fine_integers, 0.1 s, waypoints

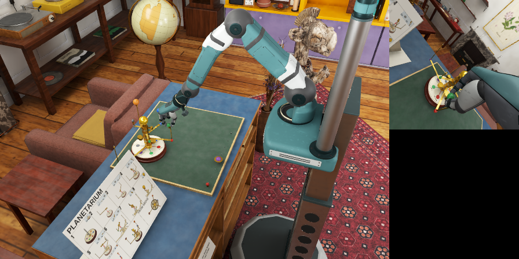R 601 51 241, 1 -7 -100, 99 17 0, 5, tips 15 34 124, 15 63 126, 7 45 62. Base. Camera 12 1090 1241, 30 -69 -66, -93 -37 -4
60149,5139,24114,19949,23581,-718,549,1527,3360,12431,1544,6303,12565,690,4514,6238,0,0,0

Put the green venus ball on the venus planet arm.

64452,7829,25755,19494,23921,-599,0,1611,4078,12229,1648,5544,12372,689,4516,6229,-1,0,-1
